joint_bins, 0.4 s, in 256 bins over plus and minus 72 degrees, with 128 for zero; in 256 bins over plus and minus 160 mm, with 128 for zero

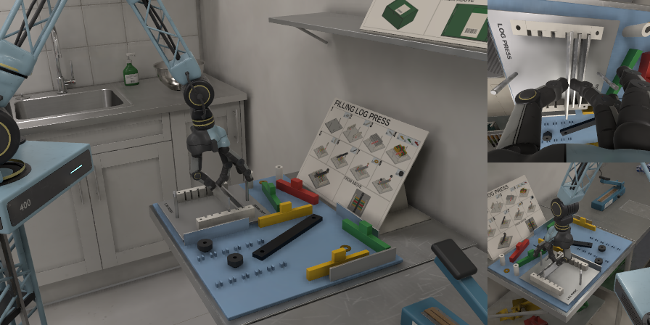R joints -47 29 -8 126 17 19 -13, 472 367 904, 8 10 -99, 78 62 12, 0, tips 0 -12 175, 30 94 176, 0 9 178, -30 94 176. Torso joints 523. Camera 896 -880 1489, -24 90 -37, 97 24 -4

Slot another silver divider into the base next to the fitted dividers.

130 128 130 129 129 125 126 0 128 128 128 128 128 128 128 128 128 128 128 128 128
